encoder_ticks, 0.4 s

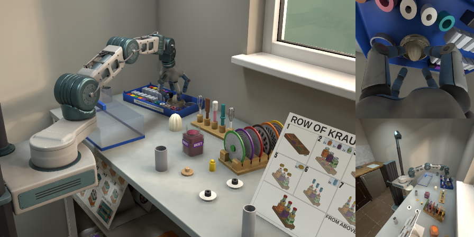R joints -36 14 63 42 -2 55 -48, 775 337 63, 32 15 -94, 27 93 24, 66, tips 0 -43 157, 43 0 157, 0 42 158, -42 0 157. Torso joints 588. Base. Camera -302 -1128 701, 55 74 -39, 80 -60 -1
1642,2203,2765,2524,2031,2669,1497,66,0,-43,157,43,0,157,0,42,158,-42,0,157,588,0,0,2048

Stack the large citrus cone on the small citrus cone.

1562,2338,2605,2712,1999,2619,1477,68,0,-44,157,44,0,157,0,43,158,-44,0,157,588,0,0,2048
